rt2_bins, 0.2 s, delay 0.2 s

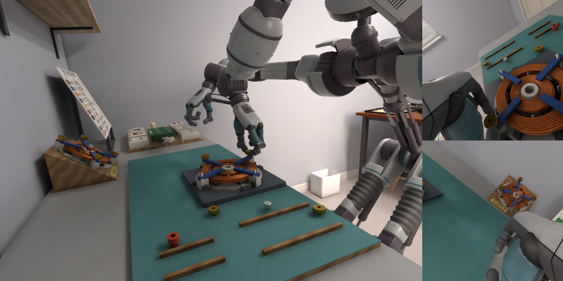R 640 -387 122, 0 1 -100, 99 16 0, 17, tips 24 32 133, 26 85 135, 9 55 92. L 581 -37 70, 0 1 -100, 11 -99 -1, 13, tips 24 -34 133, 26 -82 136, 9 -54 93. Base. Camera 923 626 313, -30 -92 -25, -94 33 -9

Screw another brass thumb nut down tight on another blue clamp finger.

0 128 128 128 128 128 128 218 128 128 128 128 128 128 128 128 128 128 128 128 128 128 128 229 128 127 128 128 130 128 128 128 128 128 128 128
